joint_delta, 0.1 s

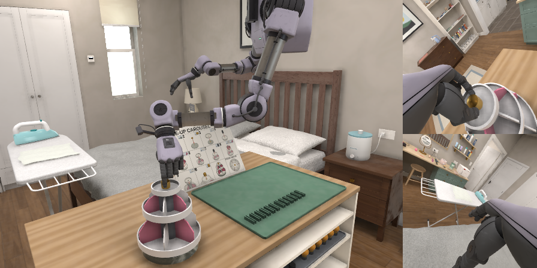R joints -23 54 126 19 -51 44, 439 -412 404, 19 2 -98, 98 -7 19, 96, tips 15 -12 123, 26 105 124, 5 106 125, -16 106 122, -40 102 103. L joints 13 3 76 -33 -98 102, 441 402 236, -1 -1 -100, 25 -97 1, 12, tips 14 -28 124, 22 -65 125, 5 -44 70, -11 -40 62, -27 -38 56. Torso joints 737. Base. Camera 318 1201 603, 1 -96 -26, -100 0 -4

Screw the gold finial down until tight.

R501498500499499498500t500500500 L405521618525664248488t501490498i499509498m500500498r500500498l500500499
